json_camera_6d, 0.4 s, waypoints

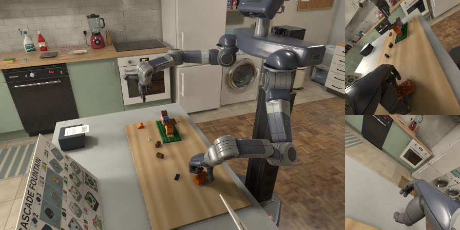R -171 -99 1393, 4 88 48, -21 -46 86, 50, tips 15 14 124, 24 79 126, 7 79 125, -10 40 66, -21 39 59. L 120 245 960, 3 88 47, 64 35 -69, 26, tips 16 -18 107, 16 -75 108, 6 -43 75, -10 -41 65, -22 -39 60. Base. Camera 699, -3 -88 -47
{"right": {"position": [-0.171, -0.099, 1.393], "rotation": [-0.977, 0.133, -0.169, -0.212, -0.462, 0.861], "gripper": 0.050, "thumb": [0.015, 0.014, 0.124], "index": [0.024, 0.079, 0.126], "middle": [0.007, 0.079, 0.125], "ring": [-0.010, 0.040, 0.066], "little": [-0.021, 0.039, 0.059]}, "left": {"position": [0.120, 0.245, 0.960], "rotation": [0.770, -0.319, 0.552, 0.637, 0.351, -0.686], "gripper": 0.026, "thumb": [0.016, -0.018, 0.107], "index": [0.016, -0.075, 0.108], "middle": [0.006, -0.043, 0.075], "ring": [-0.010, -0.041, 0.065], "little": [-0.022, -0.039, 0.060]}, "base": [0.000, 0.000, 0.000]}

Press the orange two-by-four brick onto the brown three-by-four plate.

{"right": {"position": [-0.171, -0.099, 1.393], "rotation": [-0.977, 0.134, -0.169, -0.212, -0.460, 0.862], "gripper": 0.050, "thumb": [0.015, 0.014, 0.124], "index": [0.024, 0.079, 0.126], "middle": [0.007, 0.079, 0.125], "ring": [-0.010, 0.040, 0.066], "little": [-0.021, 0.039, 0.058]}, "left": {"position": [0.121, 0.250, 0.962], "rotation": [0.770, -0.318, 0.553, 0.637, 0.351, -0.686], "gripper": 0.017, "thumb": [0.017, -0.023, 0.107], "index": [0.017, -0.067, 0.108], "middle": [0.006, -0.043, 0.075], "ring": [-0.010, -0.041, 0.065], "little": [-0.021, -0.039, 0.060]}, "base": [0.000, 0.000, 0.000]}
